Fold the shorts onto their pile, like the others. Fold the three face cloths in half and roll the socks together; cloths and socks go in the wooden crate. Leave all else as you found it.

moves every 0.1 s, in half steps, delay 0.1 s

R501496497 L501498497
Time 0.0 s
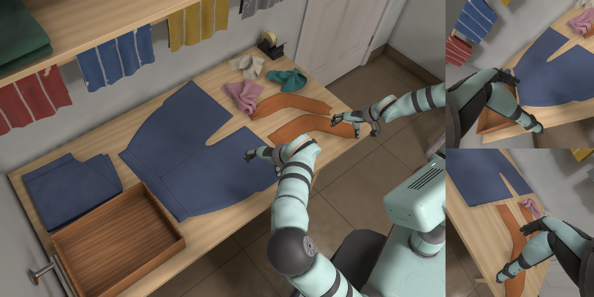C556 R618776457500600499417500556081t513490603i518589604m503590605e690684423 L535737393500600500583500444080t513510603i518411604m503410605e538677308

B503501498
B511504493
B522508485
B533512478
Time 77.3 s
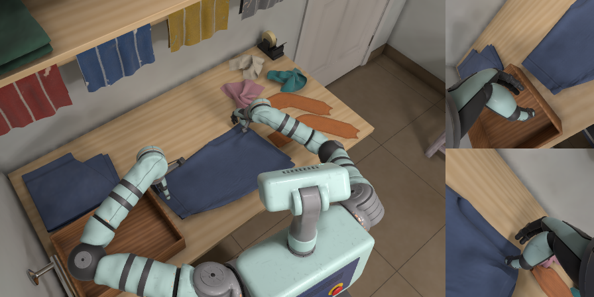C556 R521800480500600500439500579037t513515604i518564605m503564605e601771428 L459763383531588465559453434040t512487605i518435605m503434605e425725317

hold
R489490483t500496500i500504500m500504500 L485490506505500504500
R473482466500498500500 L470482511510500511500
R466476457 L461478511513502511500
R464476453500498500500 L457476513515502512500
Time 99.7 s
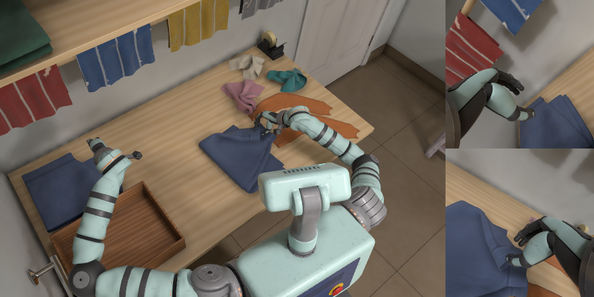C556 R541791468467594496450486586026t513519605i518558605m504557605e630777418 L410746408477594525563534430040t512487605i518435605m503434605e423736309

R485502463521518484500t500505500i500496500m500495500
R486506464519518485500t500505500i500496500m500495500
R488518468513518486500t500505500i500496500m500495500
R491530473510516488500t500505500i500495500m500495500
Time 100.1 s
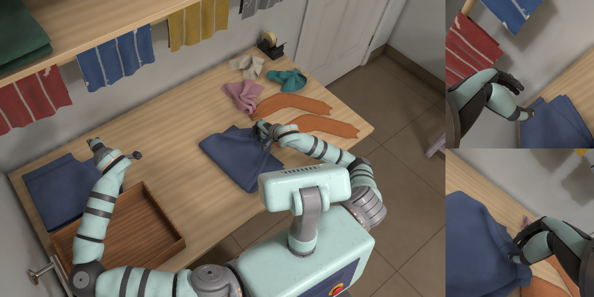C556 R538793461480597515461478589015t513524605i518553605m504551605e626781417 L410746407477594525563534430040t512487605i518435605m503434605e423736309

R492540477509514491500t500505500i500495500m500497500
R494546480507512492500t500505500
R495544482507512492500t500508498i500495499m500497499
R495538487506510495500t499502500i500499500m500500499
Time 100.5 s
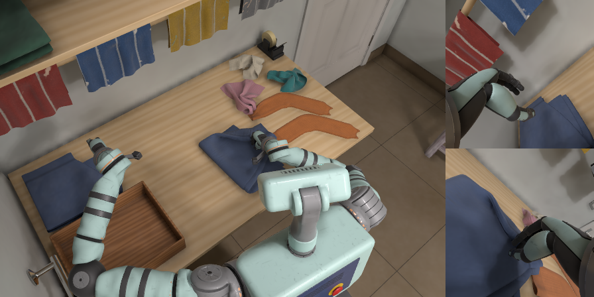C556 R536803456489597523469475592005t513530605i518547605m504547605e620788413 L410746407477594525563534430040t512487605i518435605m503434605e423736309

R498520492
Rm500501501
R502498499500500500500
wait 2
R501498506505500502500
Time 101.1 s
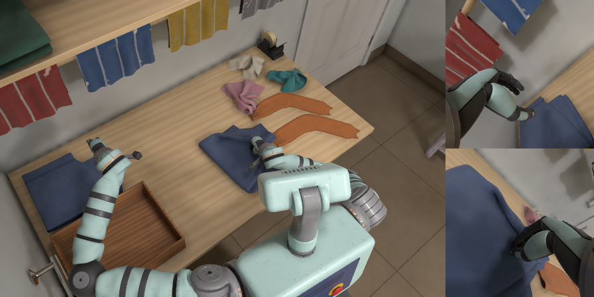C556 R536807455492596525472473592003t512531605i518547605m504547606e618792411 L410746407477594525563534430040t512487605i518435605m503434605e423736309

R501498515513500502500
R502498521515502503500
R501498524516502505500
R500498525519500506500
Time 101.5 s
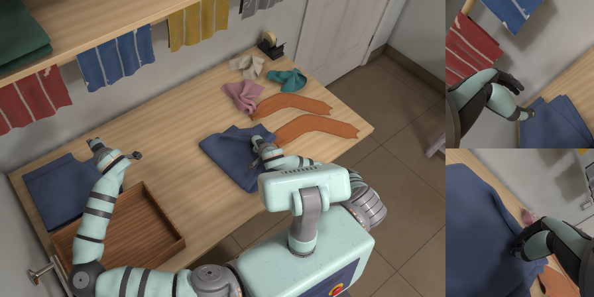C556 R536807458490594532473466590003t512531605i518547605m504547606e619791411 L410746407477594525563534430040t512487605i518435605m503434605e423736309

R499498528519500506500
R498498530513500504500e503486514
R494498532508500503500t501500500
R493498535505500502500
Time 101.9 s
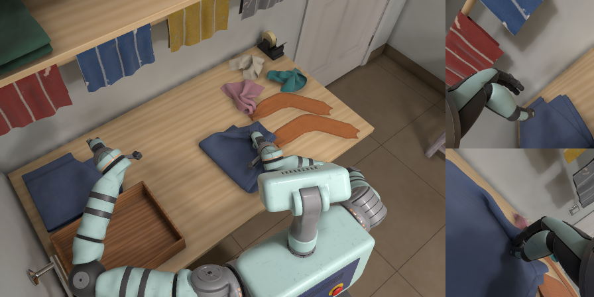C556 R535807465487589544474454585003t512531605i518547605m504547606e620789413 L410746407477594525563534430040t512487605i518435605m503434605e423736309

R493496535
R493494533
R492496531
R492496531503500501500
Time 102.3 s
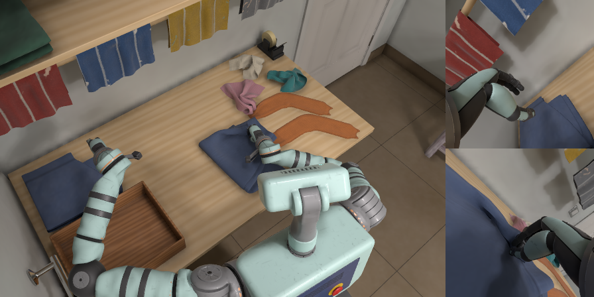C556 R533807473487588546475452584003t513531605i518547605m504547606e618786416 L410746407477594525563534430040t512487605i518435605m503434605e423736309

R491494530
R489492526e486484516
R491494523503500501500
R493496522
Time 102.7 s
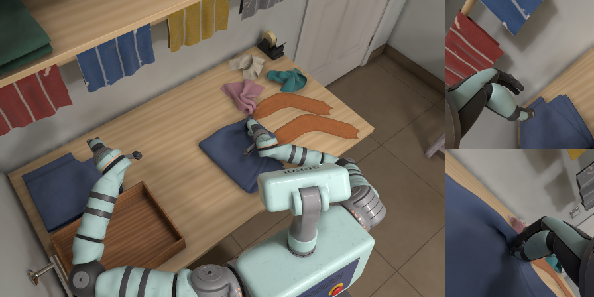C556 R531807480487587547475451584003t513531605i518547605m504547606e615784419 L410746407477594525563534430040t512487605i518435605m503434605e423736309

R493496517
R496494509t499500500
R501496502
hold
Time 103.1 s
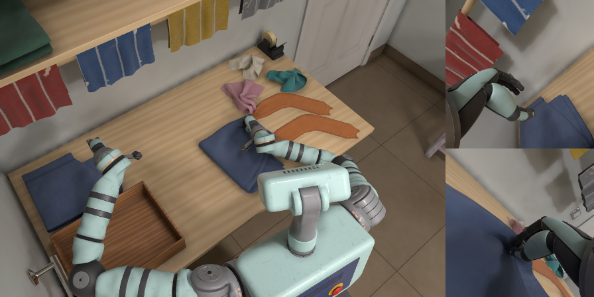C556 R529806484486587548475450583003t513531605i518547605m504547606e612782420 L410746407477594525563534430040t512487605i518435605m503434605e423736309

hold
R500498504
R498500513
R496502518
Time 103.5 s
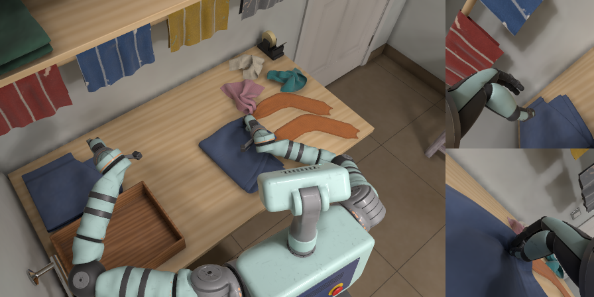C556 R529807485486587548475450583003t512531605i518547605m504547606e612782420 L410746407477594525563534430040t512487605i518435605m503434605e423736309

R493500522
R491500523
R491500523
R490498523
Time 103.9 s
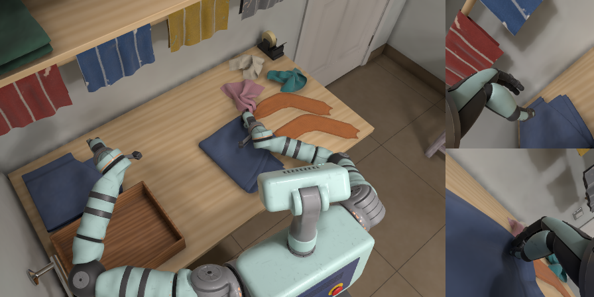C556 R527807491486587548475450583003t512531605i518547605m504547606e609781422 L410746408477594525563534430040t512487605i518435605m503434605e423736309

R487496523
R487496523
R490498519e479484511
R490496516
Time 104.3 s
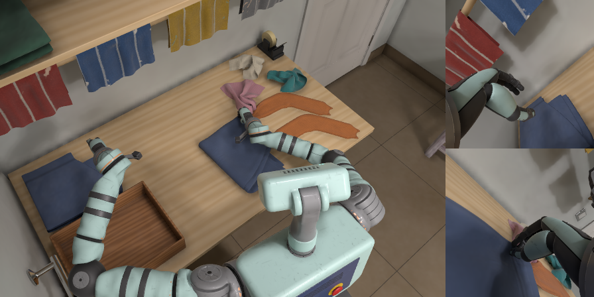C556 R524808496487587548475450583003t512531605i518547605m504547606e605779424 L410746407477594525563534430040t512487605i518435605m503434605e423736309

R493496513
R497496506t501500500
hold
hold
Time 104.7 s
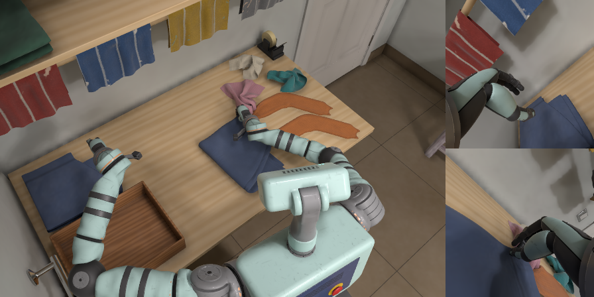C556 R522808498486587548475450583003t513531605i518547605m504547606e602777425 L410746407477594525563534430040t512487605i518435605m503434605e423736309

hold
Re501476515
Re504450529
R502496499e501440531
Re496438527
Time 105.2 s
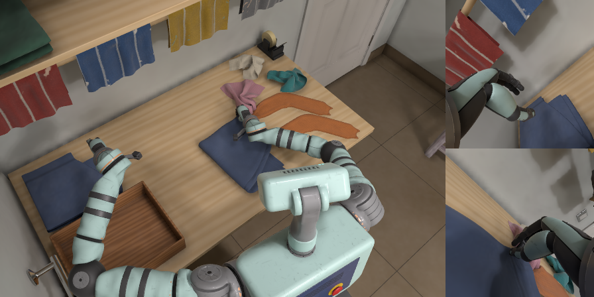C556 R522808498486587548475450583003t513531605i518547605m504547606e603772428 L410746407477594525563534430040t512487605i518435605m503434605e423736309

R502496499e491438525
Re487438523
Re482440518
R501492497t500498500i500503500m500502500e481442515
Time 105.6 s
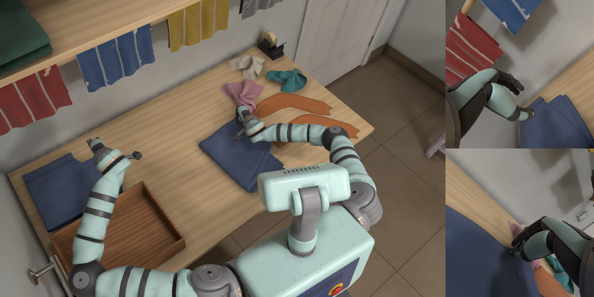C556 R522808498486587548475450583003t513531605i518547605m504547606e602758434 L410746407477594525563534430040t512487605i518435605m503434605e423736309

R501474497496498500500t500492500i500508500m500508500e489450510
R501456497492498497500t500487500i500513500m500513499e499460507
R500446496490500498500t500484500i500517500m500513499e501462506
R498450492490500498500t500482500i500518500m500515500
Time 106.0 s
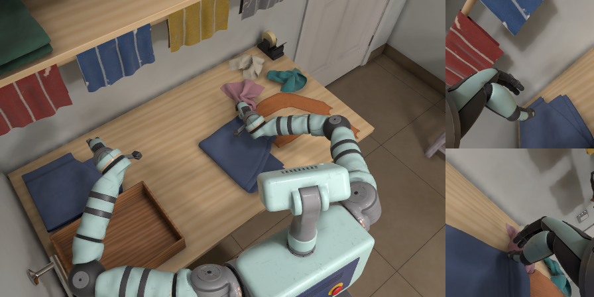C556 R522801498487588545474453585022t513522605i518556605m504556605e601747436 L410746407477594525563534430040t512487605i518435605m503434605e423736309

R497458490489500497500t500486499i500514500m500515500
R495468482489500497500
R498474470489500497500t500496500
R499478455489502497500
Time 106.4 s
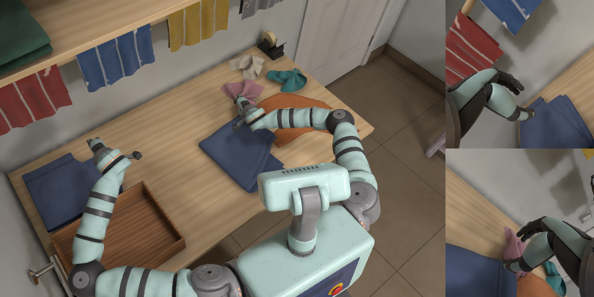C556 R521794495488592538473461588053t513507604i518573605m504572605e601740437 L410746408477594525563534430040t512487605i518435605m503434605e423736309

R498480440489502497500
R497480425489502497500e500482500
R498482413489502497500e498480501
R498484406487502498500e496484500
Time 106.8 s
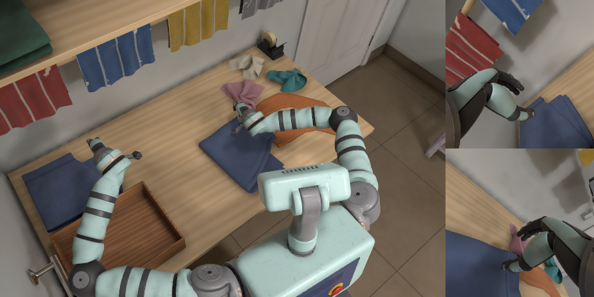C556 R520790480491595530474468591055t513506605i518573605m504573605e603736437 L410746407477594525563534430040t512487605i518435605m503434605e423736309

R497486400487502498500e491490500
R498488397487502496500e482490500
R498492402487502496500e478490500
R498492409487502496500
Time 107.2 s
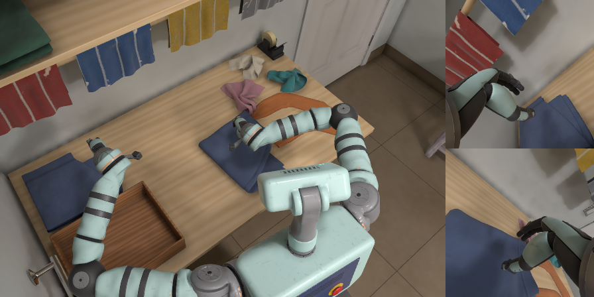C556 R519788458493597522475478594055t513506605i518573605m504573605e602733437 L410746407477594525563534430040t512487605i518435605m503434605e423736309

R494490415487502496500
R494492420489502497500
R495494426489504497500
R495494430487504498500
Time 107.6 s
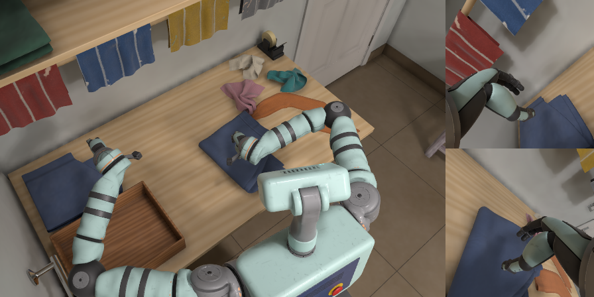C556 R518786440496599513476486596055t513506605i518573605m504573605e596730437 L410746407477594525563534430040t512487605i518435605m503434605e423736309

R494494433489502497500
R496496437490502498500
R497496443490504498500e460472489
R497496447492504497500
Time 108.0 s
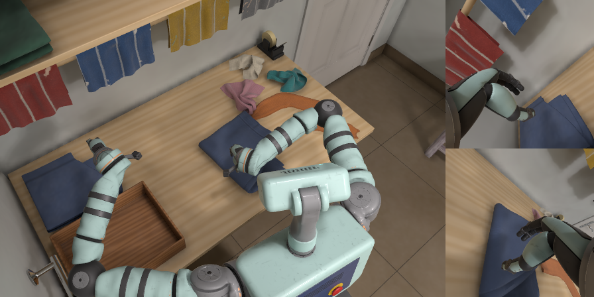C556 R517786425498600505478494597055t513506605i518573605m504573605e588727436 L409746407477594525563534430040t512487605i518435605m503434605e423736309

R497496452492502497500
R499496460
R501496477497500499500
hold
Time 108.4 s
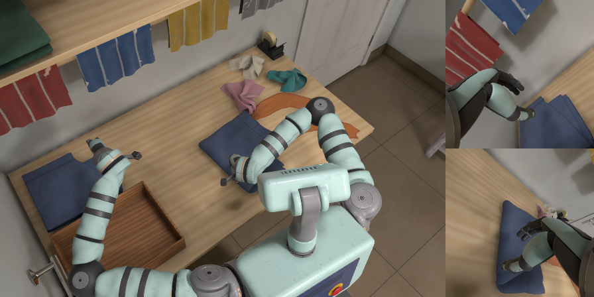C556 R516786416500600501479499598055t513506605i518573605m504573605e580722434 L409746407477594525563534430040t512487605i518435605m503434605e423736309

hold
hold
R502498499t500502500i500498500m500499500 L520502508497502499500t500506500i500494500m500495500
R502500499498500501500t500509500i500494500m500497500 L535510515496506497500m500494500
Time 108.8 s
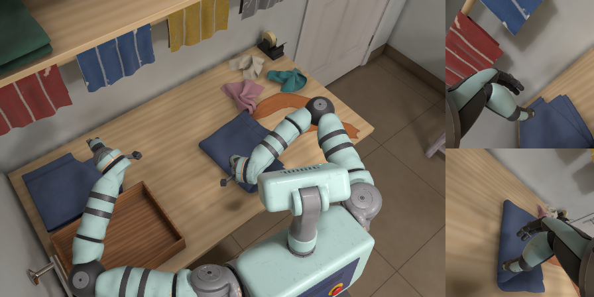C556 R516786415500600501479499598055t513506605i518573605m504573605e580721434 L410746408477594525562534430040t512487605i518434605m503434605e423736309

R503502501t500502500i500498500m500499500 L543514523496508497500
R505502502t500499500i500501500m500499500 L547516525496508497500m500498500
R505502502 L551518525494508497500
R504502500 L555520528494510497500
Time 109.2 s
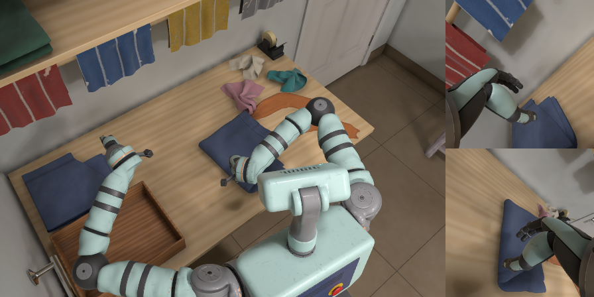C556 R516787416500600500479500598050t513509605i518571605m504572605e580722434 L419750413481595523559530425051t512492605i518429605m503429605e424738315

R505502502 L559522530495510496500
R505502502 L561524531494510497500
R505504502500498500500 L562526533494512497500
R506506503 L566528536493512495500
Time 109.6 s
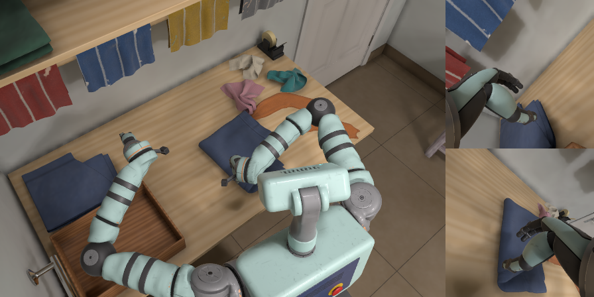C556 R517788416500600500479500598051t513508605i518572605m504572605e581723434 L432756420485597520554525419051t512493605i518429605m503429605e426741324

R506506503 L569528536493512495500
R508504503 L571530537493512495500
R509504504 L570532538493514495500
R507506505 L572532539495514494500
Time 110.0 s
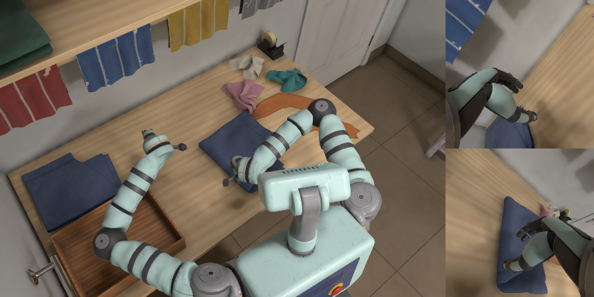C556 R518790417500600500478500598052t513508605i518572605m504572605e582725435 L447764428491598515547517413051t512493605i518429605m503429605e431744335

R507506505 L575534540493512495500
R509506504500498500500 L578532541494512497500
R510506506 L582530545495512498500
R510504506 L585530546495512498500
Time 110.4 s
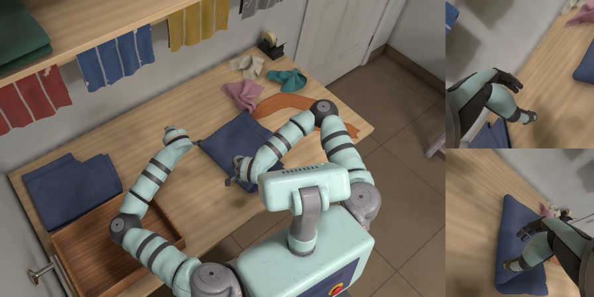C556 R519792419500600500477500597052t513508605i518572605m504572605e584727435 L464772437495599510538511408051t512493605i518429605m503429605e438748347

R513504507 L585530546495512498500
R513506507 L581532543494512497500
R511508508 L573530541494512497500
R510508506500498500500 L564534536496510497500
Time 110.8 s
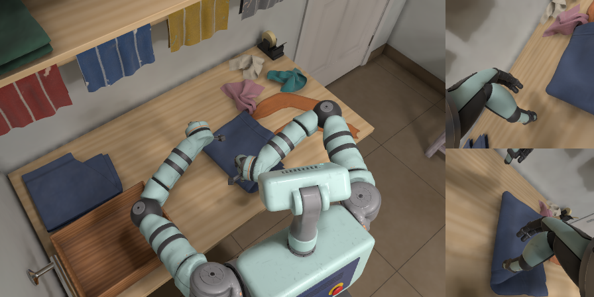C556 R522794421500600500477500597052t513508605i518572605m504572605e587728436 L483780448498600505530505405051t512493605i518429605m503429605e451751359

R510508506 L553534529496510497500
R509508504 L541536522496510497500
R507512505 L526538516497510499500
R506516503500498500500 L515542508497508499500
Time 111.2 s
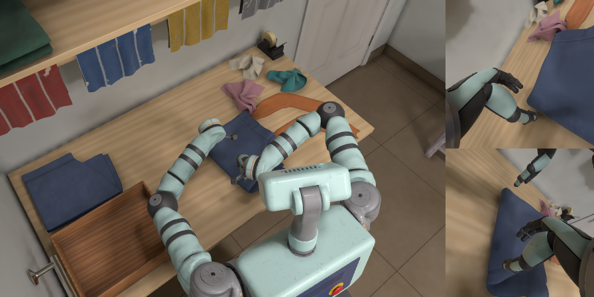C556 R524796423500600500476500597052t513508605i518572605m504572605e590730437 L494788454499600501522501403051t512493605i518429605m503429605e461754366

R506520503 L511546503499506498500
R505524502500498500500 L508548503502506499500
R505526502 L503548501502506499500
R503524501 L502544499500506500500
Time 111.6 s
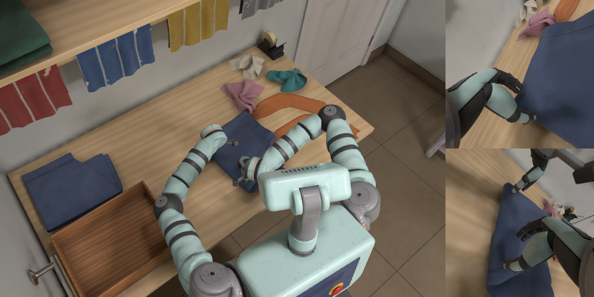C556 R525802424500600499475501597052t513508605i518572605m504572605e592734437 L496799456500600500517500402051t512493605i518429605m503428605e465758367

R500514500 L501526497
hold
hold
hold
hold
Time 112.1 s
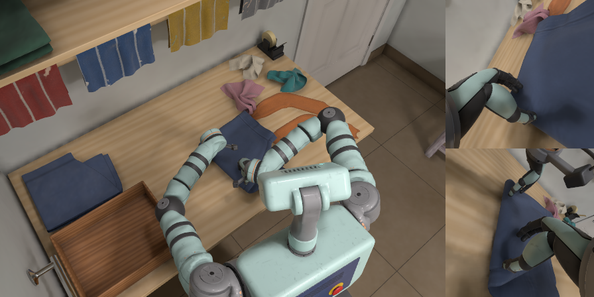C556 R525805424500600499475501597052t513507605i518572605m504572605e593737437 L496805456500600500515500401051t512493605i518429605m503429605e466761366

hold
L498498496
R498496496
L498496496
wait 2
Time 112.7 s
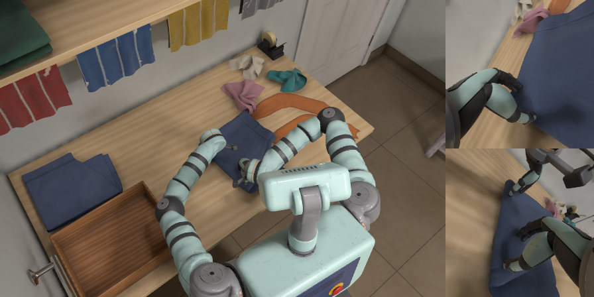C556 R525805424500600499475501597052t513507605i518572605m504572605e593737437 L496805456500600500515500401051t512493605i518429605m503429605e466761366

R501498497 L501498497
R497506499 L498506496
R496512500 L497512495
R493516499 L497514495
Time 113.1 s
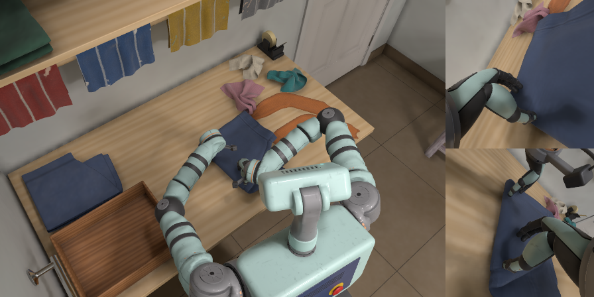C556 R525806424500600499475501597052t513507605i518572605m504572605e592738437 L495806456500600500515500401051t512493605i518429605m503429605e466762366

R493514499 L497512495
R497510499 L497504495t501500500
R499508498
hold
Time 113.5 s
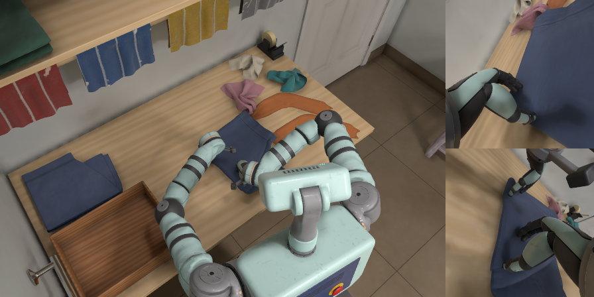C556 R524809425500600499475501597052t512507605i518571605m503571605e591741437 L495808455500600500515500401052t512493605i518429605m503428605e465763365

L499502498
hold
Rm500501501 Lt501501500
Rt501499499 L500502500
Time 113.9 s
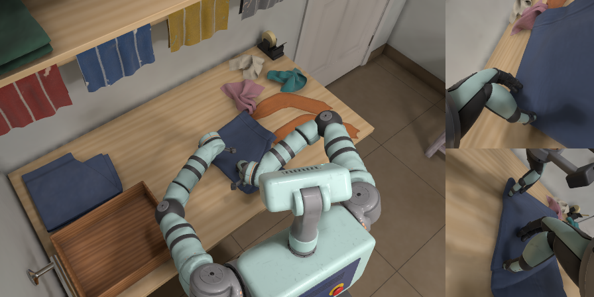C556 R523809425500600499475500597052t512507605i518571605m503571605e591741437 L495808455500600499515500401052t512493605i518429605m503428605e466763365

hold
Lt502500500
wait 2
L501502497
Rt502500501 L501504497
L499504498
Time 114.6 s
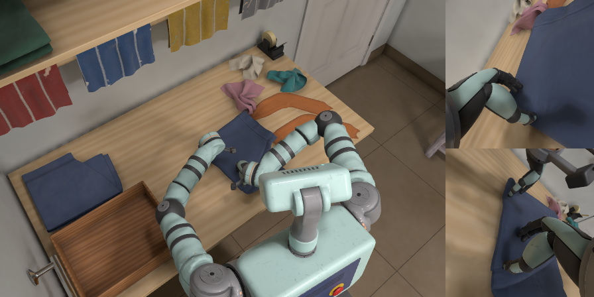C556 R523809425500600500475500597052t512507604i518571605m503571605e591741437 L495809455500600499515499401052t513493604i518429605m503429605e466763365

Lt502499500m500499500
Rm501502500
Ri500501500 Li500499500
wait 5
Lt501499501
hold
Rm500500501
hold
hold
Rt501505500i500495500m500495500 Lt500496499i500505500m500505500
Rt500505500 Lt500497499
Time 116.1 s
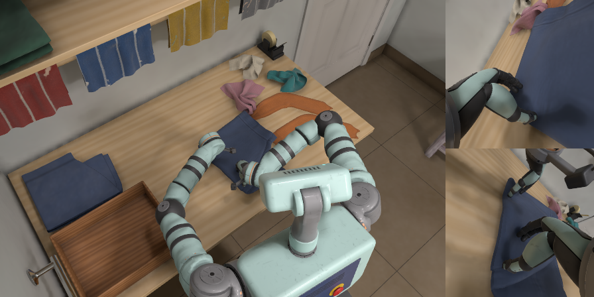C556 R523809425500600500475500597052t513507605i518571605m504572606e591741437 L495809455500600499515499401052t513493605i518428605m504428605e466763365

Ri500495500m500495500 Lt500496500i500505500m500505500
Rt500505500i500495500m500495500 Lt500494500i500505500m500505500
Ri500495500m500495500 L501504497i500505500m500505500
Ri500495500m500495500 Li500505500m500505500
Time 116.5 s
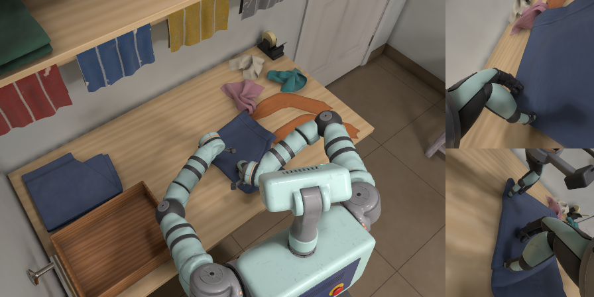C556 R523809425499600500475500597045t512510605i518568605m504568605e591741437 L495809455500600499515500401046t512492604i518433605m504433605e466763365

Rt500505500i500495500m500495500 Li500505500m500505500
R502504499i500495500m500495500 L499502498i500505500m500505500
Ri500495500m500494500 Lt501494500i500505500m500505500
Rt500505500i500494500 Li500505500m500505500
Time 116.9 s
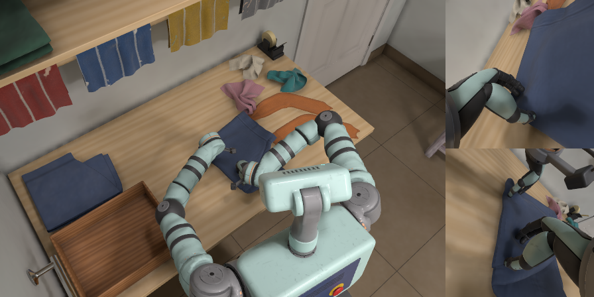C556 R523809425499600500475500597040t512512605i518565606m503564606e591741437 L495809455500600499515499401040t512491604i518438605m504438605e466763365

Rm500494500 L499504498i500506500m500505500
Rt500505500i500494500m500494500 Lt501499500i500506500m500505500
Rt500505500i500493500m500494500 Li500506500m500505500
Rt500506499i500493499m500493499 Li500507499m500505500
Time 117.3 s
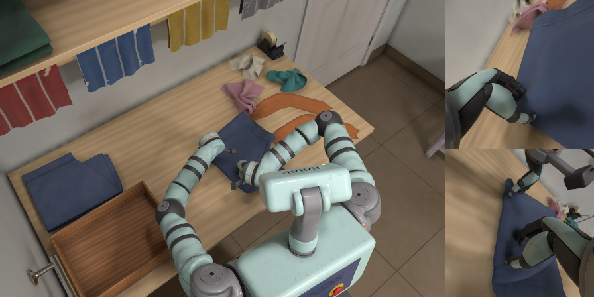C556 R523809425499600500475500597035t512514605i518562606m504561606e591741437 L495809455500600499515500401036t512492604i518443606m504443605e466763365

Rt500506500i500491499m500493499 Li500507499m500505500
Rt501506500m500493499 L501502497i500507499m500505500
Ri500493500m500498500 Li500506500m500505500
Rt501507500i500494500 L501504497i500505500m500506500
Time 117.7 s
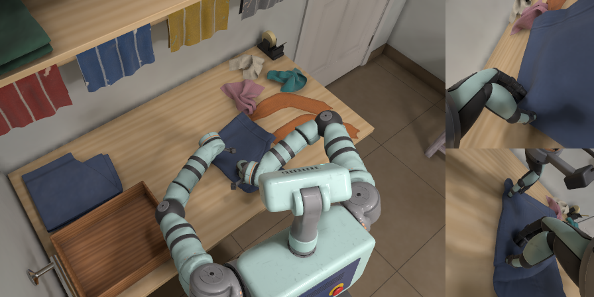C556 R523809425499600500475500597027t512517605i518555606m504556606e591741437 L495809455500600499516500401031t513492604i518449605m504448606e466763365

Rt500508499i500493499m500500499 Li500506500m500506500
R501504497t500508499i500497499 Li500507499m500506499
Rt500508500 Li500508499m500506499
Li499507498m500506499
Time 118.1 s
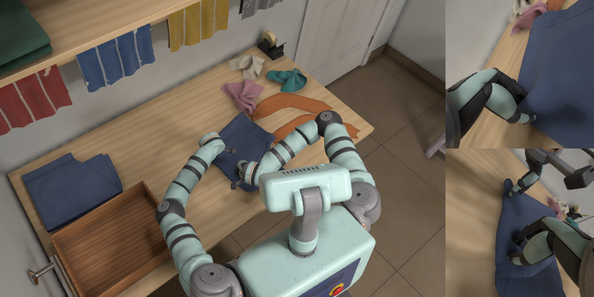C556 R523809425499600500475500597022t512521605i518554606m504556605e591741437 L495809455500600500516500401026t513493604i518454606m504454606e466763365

Rt501507499 Li499507498m500505500
Rt501510497i499491498m500497500 Lm500505500
Rt503523492i499482494m500492498 Lm500506500
Rt504532485i498475490m500489496 Lt501481498i499506497m500505497
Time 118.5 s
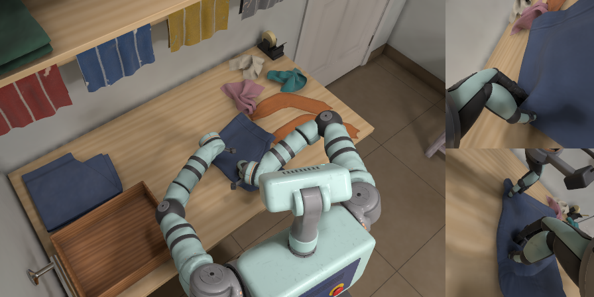C556 R523809425499600500475500597015t512527604i518553606m504555605e591741437 L495809455500600500516500401021t513493604i518460605m504458606e466763365

R501502497t505529485i499477489m500490496 Lt502467493i498514493m500508494
Lt503458487i498519488m501511492
Rt505526486m500492497 L499502498t503463487m501510495
R503504496499498498500i499477489 Li497516489m502509496
